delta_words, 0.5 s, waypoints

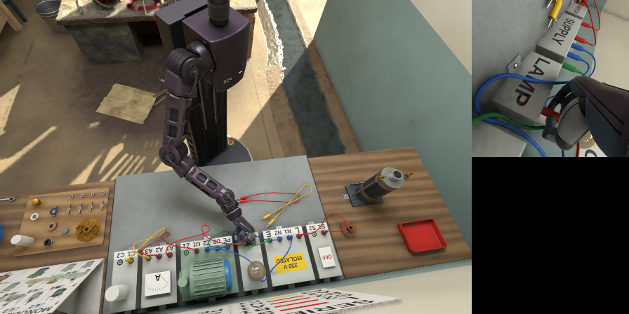R 65 960 102, -11 38 -92, 99 -2 -13, 3, tips 10 28 89, 15 49 93, 5 38 52, -9 36 47, -18 35 43. Base. Camera 1026, 3 89 46, 100 -3 0

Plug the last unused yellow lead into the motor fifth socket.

R right 2 up 4 away 16 cw 1 tipright 1 open 19t502488501i498514498m500498508r500497506l500498504 B500500500
